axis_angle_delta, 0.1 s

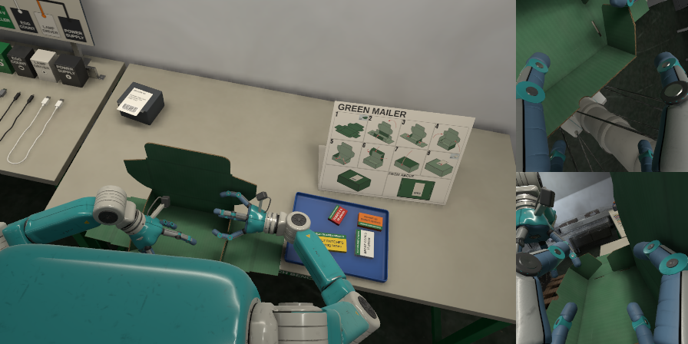R 414 -109 984, 11 99 0, 42 -5 -91, 89, tips 0 -51 123, 50 0 123, 0 51 124, -51 0 123. L 296 9 981, -8 -55 -83, 13 -83 54, 126, tips 0 73 123, 73 0 123, 0 -73 123, -72 0 123. Base. Camera -133 -191 1983, 57 -1 -82, 7 -100 6

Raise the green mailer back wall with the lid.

right position: -0.1 -0.1 -0.6; rotation: 0.21 0.97 -0.12 1.2; gripper: 10.0; thumb: 0.0 0.0 0.0; index: 0.1 0.0 0.0; middle: 0.0 1.1 -0.2; ring: 0.0 0.0 0.0
left position: -1.8 -0.7 -0.2; rotation: -0.70 -0.13 -0.70 9.2; gripper: 12.6; thumb: 0.0 -0.1 0.0; index: -0.1 0.0 0.0; middle: 0.0 0.0 0.0; ring: 0.0 0.0 0.0
